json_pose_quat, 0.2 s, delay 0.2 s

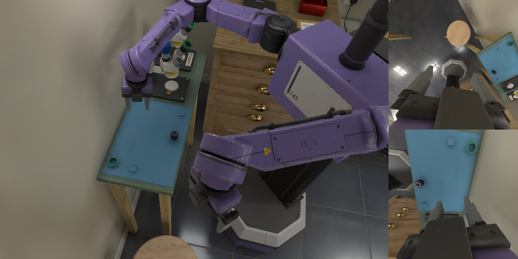R 530 -361 191, 4 -6 -100, 89 -44 6, 52. L 576 113 405, 0 0 -100, 0 -100 0, 94. Camera 749 259 1012, -34 -44 -83, -85 53 6
{"right": {"position": [0.530, -0.361, 0.191], "rotation": [0.037, 0.849, 0.527, 0.001], "gripper": 0.052}, "left": {"position": [0.576, 0.113, 0.405], "rotation": [0.001, -1.000, 0.000, 0.000], "gripper": 0.094}}

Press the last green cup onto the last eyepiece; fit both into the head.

{"right": {"position": [0.588, -0.338, 0.148], "rotation": [0.114, 0.744, 0.658, -0.021]}}
